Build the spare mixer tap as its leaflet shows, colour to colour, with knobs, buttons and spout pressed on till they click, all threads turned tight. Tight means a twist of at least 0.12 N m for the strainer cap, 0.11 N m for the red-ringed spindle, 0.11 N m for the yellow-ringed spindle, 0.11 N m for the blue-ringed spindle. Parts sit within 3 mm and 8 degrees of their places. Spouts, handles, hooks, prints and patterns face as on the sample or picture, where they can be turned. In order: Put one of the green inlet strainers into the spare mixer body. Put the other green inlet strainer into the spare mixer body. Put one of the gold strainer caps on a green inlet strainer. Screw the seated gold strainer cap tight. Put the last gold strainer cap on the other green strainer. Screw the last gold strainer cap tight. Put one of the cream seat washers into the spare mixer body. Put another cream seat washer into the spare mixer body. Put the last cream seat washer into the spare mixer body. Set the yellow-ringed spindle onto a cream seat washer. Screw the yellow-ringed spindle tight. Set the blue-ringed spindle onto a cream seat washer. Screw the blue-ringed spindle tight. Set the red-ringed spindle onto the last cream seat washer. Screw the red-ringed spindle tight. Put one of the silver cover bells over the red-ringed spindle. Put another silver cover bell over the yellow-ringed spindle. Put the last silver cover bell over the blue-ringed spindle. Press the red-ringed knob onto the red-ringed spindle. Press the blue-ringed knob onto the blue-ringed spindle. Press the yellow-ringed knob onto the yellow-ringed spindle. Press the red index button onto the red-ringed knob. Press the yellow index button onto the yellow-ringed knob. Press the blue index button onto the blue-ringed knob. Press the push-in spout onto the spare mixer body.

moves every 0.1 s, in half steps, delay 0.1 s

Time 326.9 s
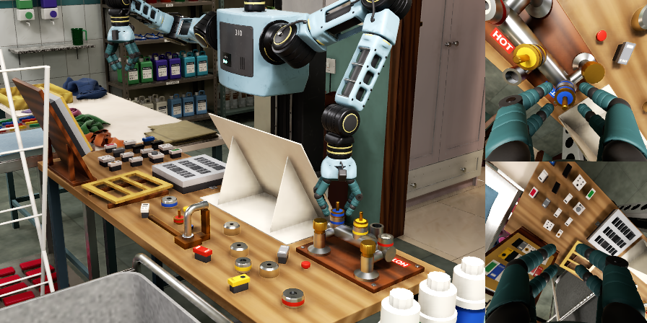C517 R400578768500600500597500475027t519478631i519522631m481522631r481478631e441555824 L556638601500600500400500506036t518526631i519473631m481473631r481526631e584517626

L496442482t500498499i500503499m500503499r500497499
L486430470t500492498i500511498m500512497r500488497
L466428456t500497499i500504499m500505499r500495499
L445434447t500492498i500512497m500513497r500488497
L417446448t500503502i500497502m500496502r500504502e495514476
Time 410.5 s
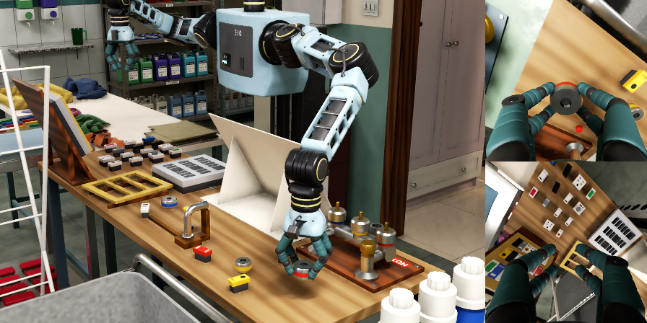C517 R400578768501600500597499475027t519478631i519522631m481522631r481478631e441555824 L532646542500600500408500538030t519523630i519477631m481478631r481521630e562553599

L594436558502492500500t500489497i500518494m500516495r500485495
L597434562502492500500t500487496i500520493m500518494r500483494
L599434562502490500500
L601434560502490500500
L601438562502490500500e563454583
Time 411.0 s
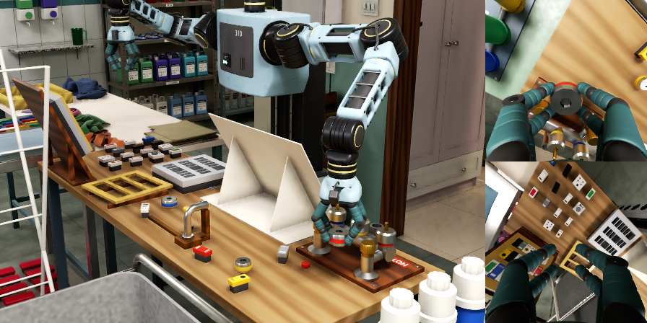C517 R400578768501600500597499475027t519478631i519522631m481522631r481478631e441555824 L552633554500600499405500532029t519522630i519477631m481479631r481520630e581541612

L601444562502492500500e555462582
L597462560502492500500e547470579
L590480555502492500500
L575502547502492500500
L559514535502494500500t499490497i500517494m500514495r500487496
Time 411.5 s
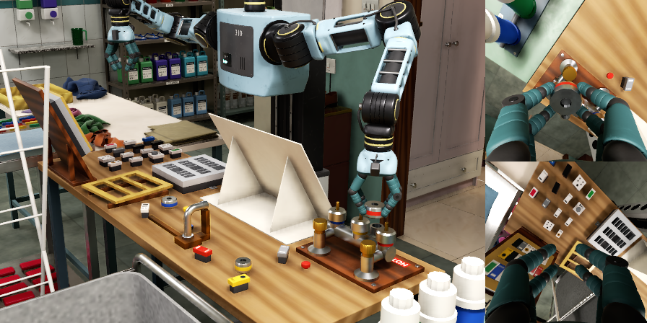C517 R400578768500600500597500475027t519478631i519522631m481522631r481478631e441555824 L572624566500600500404500526029t519522630i519477631m481479631r481520630e592533629

L537522523t499492498i500513496m500510497r500490497
L522520511
hold
hold
hold
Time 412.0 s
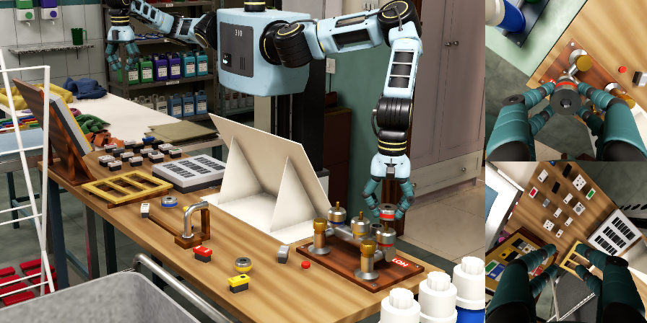C517 R400578768500600500597500475027t519478631i519522631m481522631r481478631e441555824 L579628570500600500403500524030t519523630i519477631m481478631r481521630e594532633

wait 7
L500500500
hold
hold
L500502502
L500506502
L498512502
L498516500
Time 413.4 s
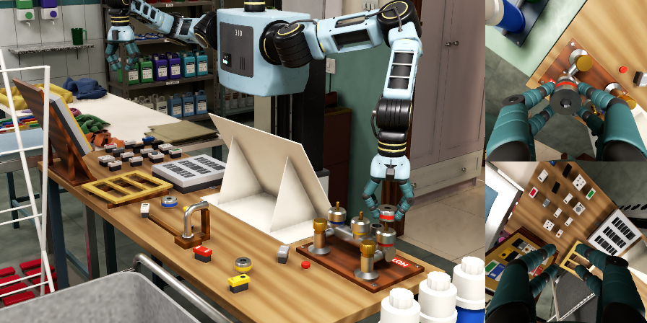C517 R400578768500600500597500475027t519478631i519522631m481522631r481478631e441555824 L579628570500600500403500524030t519523630i519477631m481478631r481521630e594533633

L500518500
L500518502
L500518502
L500520502t500490497i500516495m500513496r500488497
L502522502t500488497i500518494m500515495r500487496
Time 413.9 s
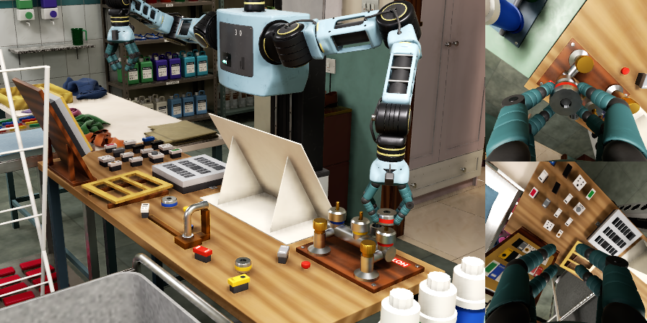C517 R400578768501600500597499475027t519478631i519522631m481522631r481478631e441555824 L579631570500600500403500524030t519523630i519477631m481479630r481520630e594533632

L502522500t500488496i500520493m500518493r500483494
hold
hold
hold
L502514500
L502508500
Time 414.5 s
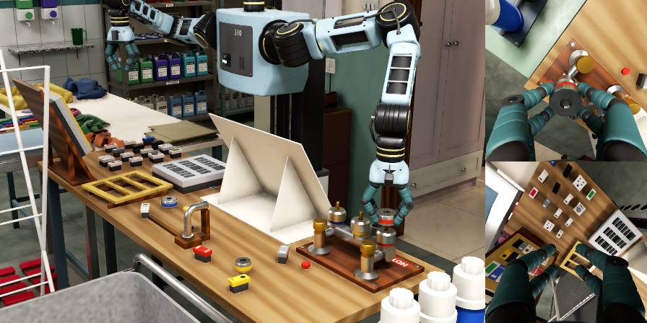C517 R400578769501600500597499475027t519478631i519522631m481522631r481478631e441555824 L579631570500600500403500524029t519522630i519477630m481480629r481519630e593534631

L502496500e505502509
L502486502
L502480502
L500478502t500490497i500516495m500515495r500486495
Lt500493499i500513497m500511497r500489497
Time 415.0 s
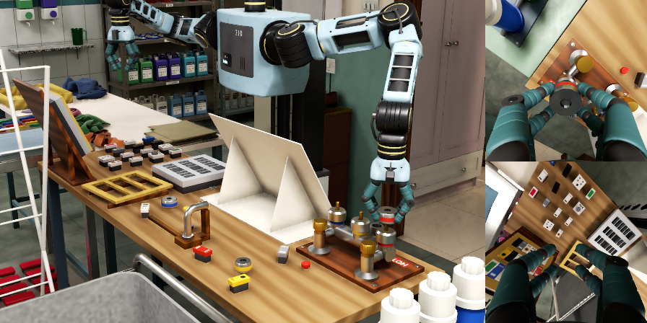C517 R400578768500600500597500475027t519478631i519522631m481522631r481478631e441555824 L579630570500600500403500524029t519522630i519477630m481479630r481520630e594534633

hold
Lt499492498i500514496
hold
hold
L500502502
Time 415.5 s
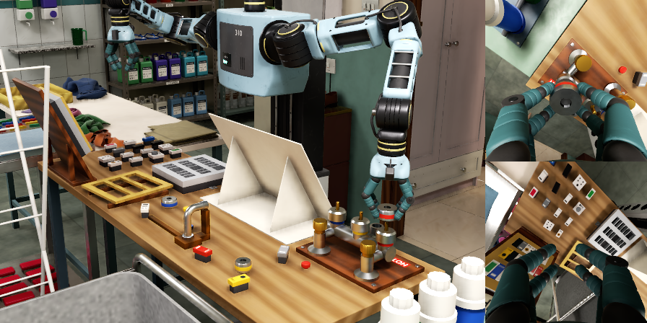C517 R400578768500600500597500475027t519478631i519522631m481522631r481478631e441555824 L579628570500600500403500524030t519523630i519477631m481479630r481520630e594533633

L500504502
L500510502
L500514500
L500518500
L500520500
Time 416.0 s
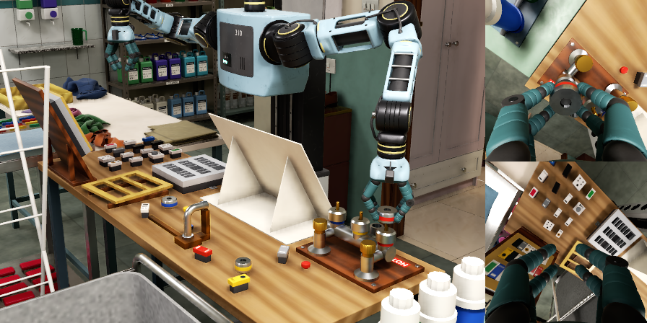C517 R400578768500600500597500475027t519478631i519522631m481522631r481478631e441555824 L579630570500600500403500524030t519523630i519477631m481479630r481520630e594533633

L500518502
L498516500m500513496r500488496
L500514500m500512496r500489496
Lt500492498
L498504500t500491497i500516495m500515495r500487495
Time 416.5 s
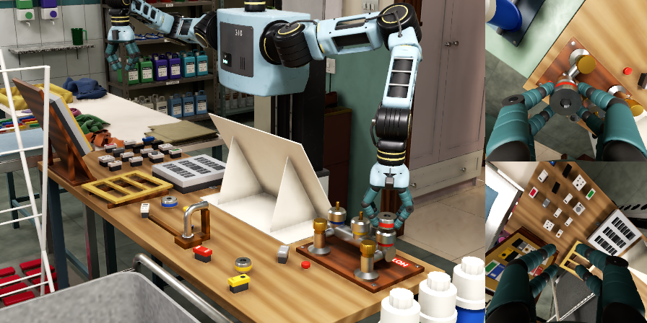C517 R400578768500600500597500475027t519478631i519522631m481522631r481478631e441555824 L579633570500600500403500524030t519523630i519477631m481479630r481520630e594535631

Lt500492498i500513496m500512496r500489497
Lt500491497i500515495m500513495r500488496
Lt500490497i500517494m500516494r500486495
Lt500489496i500519493m500518493r500484494
Lt500485495i500525490m500523491r500478491
L500502498t500476490i500537481m500535481r500466482
L500506498t499473488i500541477m500539477r500463478
L500510498t499474488
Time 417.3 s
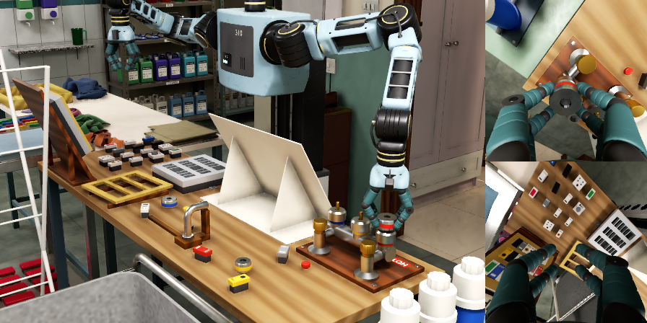C517 R400578768500600500597500475027t519478631i519522631m481522631r481478631e441555824 L579634571500600500403500524028t519522630i519477630m481480630r481519630e594535631

L500514500i500539478m500537479r500464479
L500520500t499475489m500536479r500465480
L500524498t499476489
L500526498
L500526498
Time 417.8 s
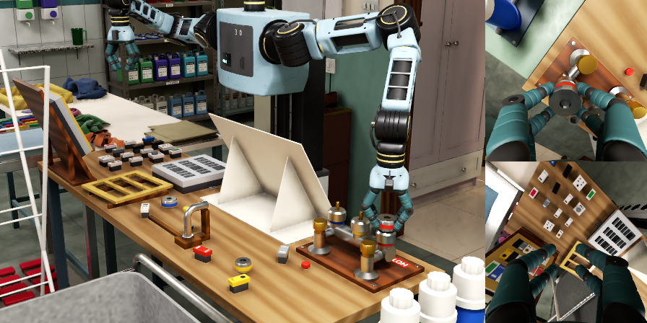C517 R400578769501600500597499475027t519478631i519522631m481522631r481478631e441555824 L579635571500600499403500524027t519521629i519477630m481480630r481518629e593535630

hold
Lt499474488i500541476m500538477r500464478
Lm500539476r500463477
Li500542475
Lt499473488
hold
L500524498
L500520498502502502500
L500516498502506502500
L500510498502508502500
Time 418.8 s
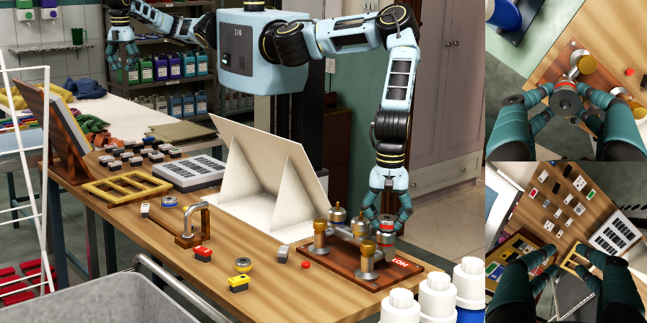C517 R400578769501600500597499475027t519478631i519522631m481522631r481478631e441555824 L579635571500600499403501524027t519521629i519477630m481480630r481518629e593535630

L500504498504510499500
L500498498502510500500
L500496498502508500500
L500494498502506502500
hold
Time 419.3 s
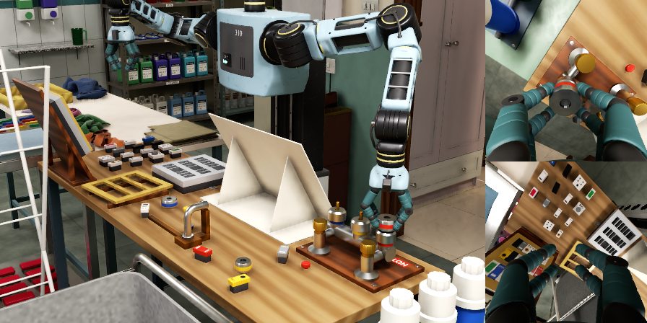C517 R400578768500600500597500475027t519478631i519522631m481522631r481478631e441555824 L579634571500600499405500530027t519521629i519477630m481481630r481519629e594535631

L500494498500504500500
Lt499474488i500541477m500538477
hold
hold
Lt500486495i500523491m500521491r500479491
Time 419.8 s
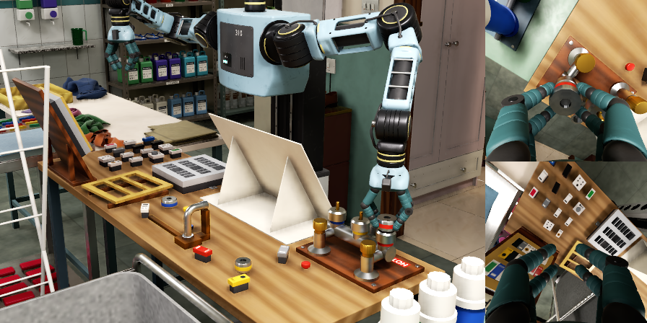C517 R400578768500600500597500475027t519478631i519522631m481522631r481478631e441555824 L579634571500600500405500532027t519521629i519478630m481481630r481519630e594535631

Lt500499500i500500499m500501500r500501500
Lt500502500i500498500m500498500r500502500
Lt500504500i500496500m500496500r500504500
Lt500505500i500495500m500493500r500507500
Lt499507501i500494501m500492500r500509501
L500500500t499504501i500496501m500492500
Lm500496500r500504500
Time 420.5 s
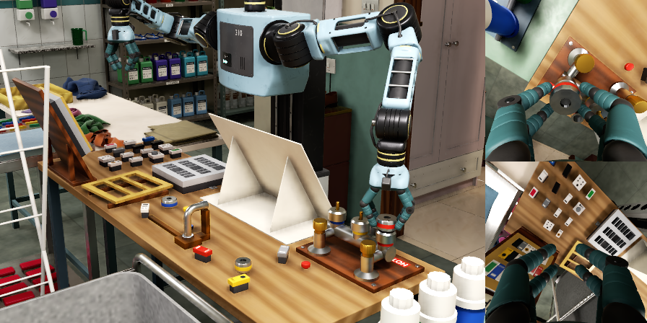C517 R400578768500600500597500475027t519478631i519522631m481522631r481478631e441555824 L579634570500600500405500532040t519528630i519472630m481473631r481526630e594534631

L500496502m500499500r500501500
L500488502
L498474502e506496513
L492458503
L479446507
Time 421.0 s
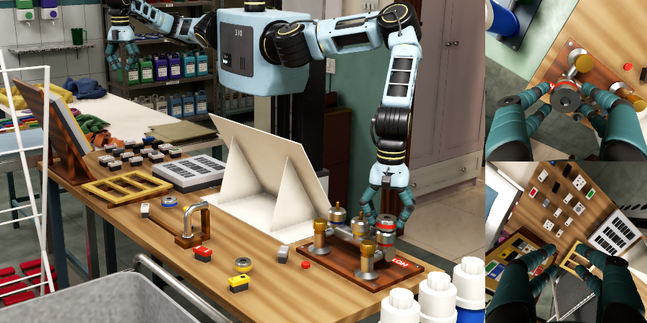C517 R400578768500600500597500475027t519478631i519522631m481522631r481478631e441555824 L579632570500600500405500532044t518530631i519470631m481470631r481530631e594534632

L461438511
L436444520t500503501i500498500m500498501r500503501
L413456527
L394472534500502500500r500502500e493486495
L386488537500508502500t500501500m500499500
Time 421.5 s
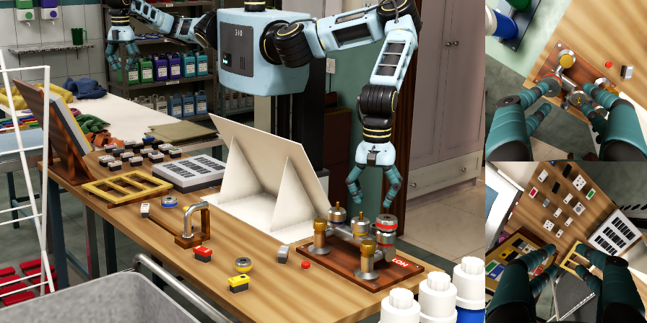C517 R400578768500600500597500475027t519478631i519522631m481522631r481478631e441555824 L569620573500600499405501532047t518532631i519469631m481468631r481531631e594528635

L386498539502522502500
L394502538502542502500
L407502532502570500500
L421502528500596502500e488514471
L433502525500616502500e491516475
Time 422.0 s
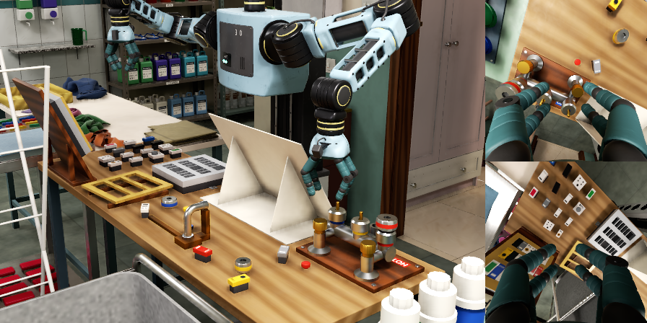C517 R400578768500600500597500475027t519478631i519522631m481522631r481478631e441555824 L547619580500600500412501547048t518533631i519468631m481468631r481532631e591528630

L438502522500626502500e491518475
L442502522500632500500e486516472
L442502522500634500500e484516470
L442502522500632500500e482516468
L440502522500630500500e479516466
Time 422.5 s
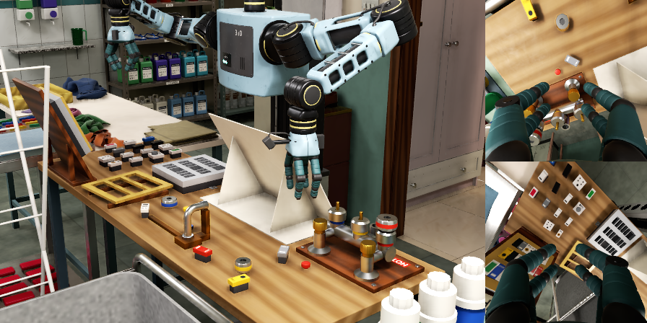C517 R400578768500600500597500475027t519478631i519522631m481522631r481478631e441555824 L531620586500600499490501600048t518533631i519468631m481467631r481532631e588531624

L435502525500618500500e475520461
L425502528502600500500
L414502535502574502500
L403504547500548502500
L399508562500526502500
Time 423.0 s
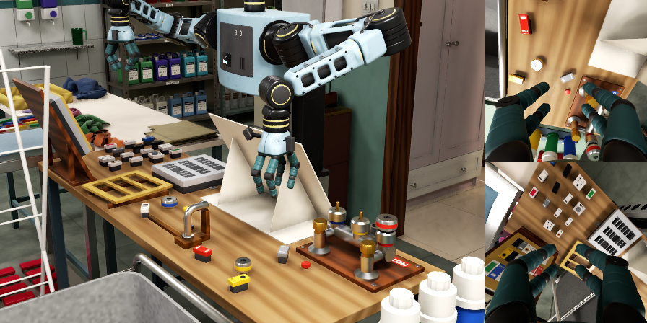C517 R400578768500600500597500475027t519478631i519522631m481522631r481478631e441555824 L516620591501600500567500574048t518533631i519468631m481467631r481532631e582536615

L399512574
L402514585500504500500
L405516593
L408516597
L410516598
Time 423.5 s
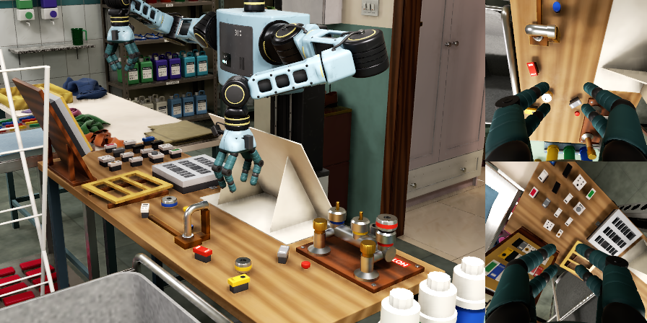C517 R400578768500600500597500475027t519478631i519522631m481522631r481478631e441555824 L494623607501600500576500566048t518533631i519468631m481467631r481532631e567547602

L412518598
L412520600e378568478
L414524600
L418530601
L427538602
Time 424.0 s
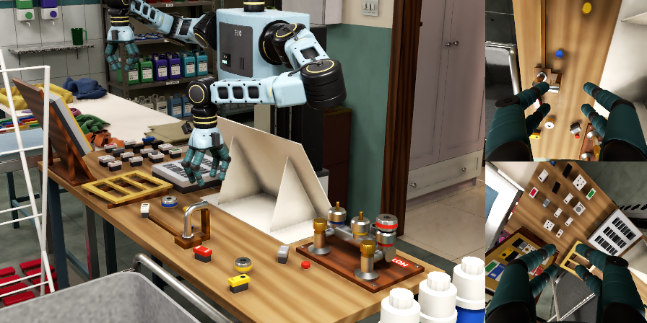C517 R400578768500600500597500475027t519478631i519522631m481522631r481478631e441555824 L474627628501600499575500566048t518533631i519468631m481467631r481532631e542563595

L433548604
L439554605
L441560604
L443562606
L443562604
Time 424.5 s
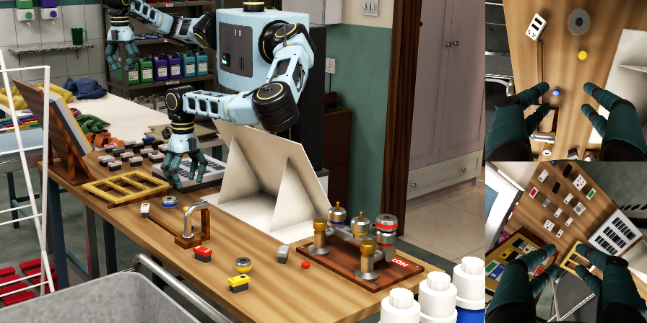C517 R400578768500600500597500475027t519478631i519522631m481522631r481478631e441555824 L459637650501600499575500566049t518533631i519468631m481467631r481532631e517577601

L448558598
L455552587
L463542569
L474532550
L486520530
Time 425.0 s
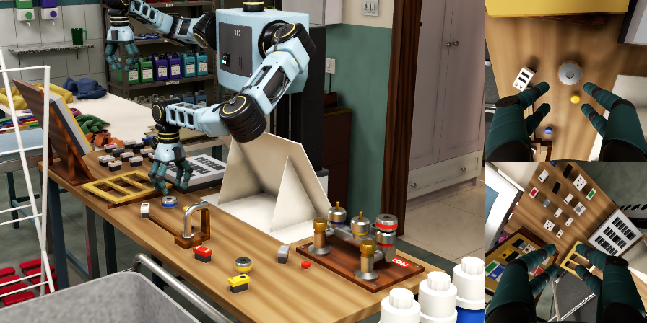C517 R400578768501600500597499475027t519478631i519522631m481522631r481478631e441555824 L448649669501600499575500566049t518533631i519468631m481467631r481532631e499586616

hold
L501502504
hold
hold
hold
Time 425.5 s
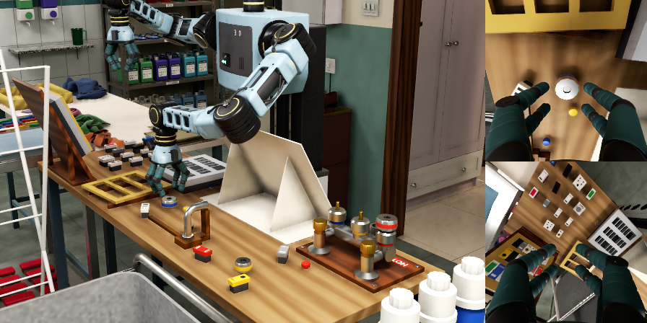C517 R400578768501600500597499475027t519478631i519522631m481522631r481478631e441555824 L445652675500600500575500566049t518533631i519468631m481467631r481532631e496588619

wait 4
L506500497
hold
hold
hold
L502510500
L502524502
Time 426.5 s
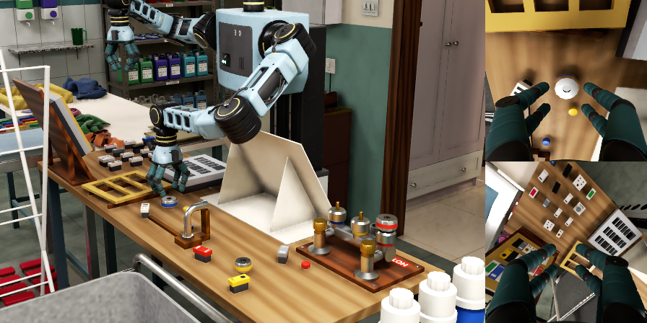C517 R400578768501600500597499475027t519478631i519522631m481522631r481478631e441555824 L445652674500600500575500566049t518533631i519468631m481467631r481532631e497588619

L504542501
L504548501
L504542499
L502530500
hold
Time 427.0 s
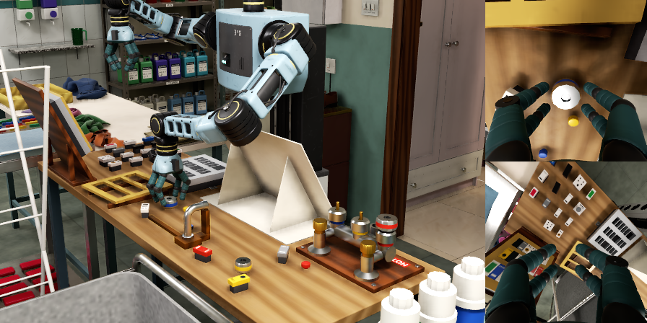C517 R400578768501600500597499475027t519478631i519522631m481522631r481478631e441555824 L445660675500600500576500566049t518533631i519468631m481467631r481532631e497590621

L502506500
hold
Lt500494500i500506500m500506500r500494500
Lt500488500i500512500m500512500r500488500
Lt500488500i500512500m500512500r500488500
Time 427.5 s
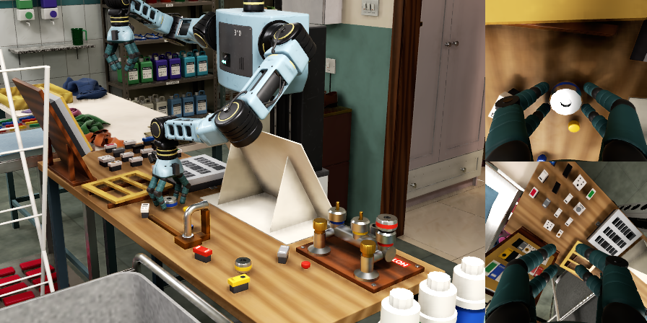C517 R400578768501600500597499475027t519478631i519522631m481522631r481478631e441555824 L445662675500600500576500566048t518533631i519468631m481468631r481532631e497591621

Lt500496499i500506499m500506499r500494499
Lt500493497i500512496m500511496r500489496
Lt500491497i500515495m500514495r500486495
hold
L502496500t500493498i500513496
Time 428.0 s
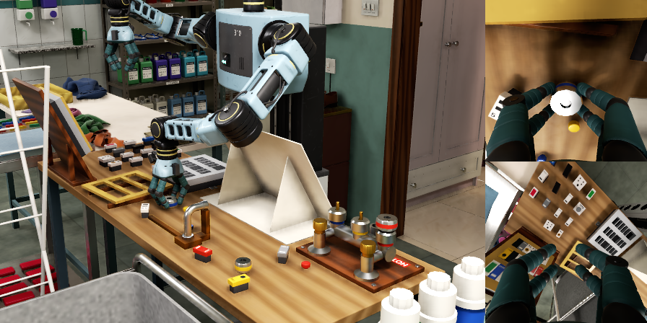C517 R400578768501600500597499475027t519478631i519522631m481522631r481478631e441555824 L445662675500600500575500566028t519522630i519478631m481478630r481522630e497591621

L502492500
L502482500
L502470500
L502458500
L504450498
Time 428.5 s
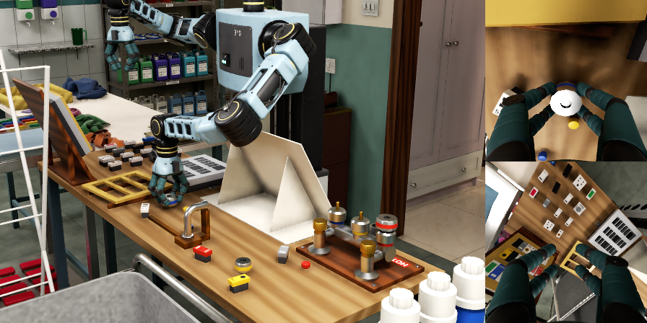C517 R400578768501600500597499475027t519478631i519522631m481522631r481478631e441555824 L445660675500600500575500566028t519522630i519478631m481478630r481522630e497590620

L504454499
L504464499
L502478500
hold
hold
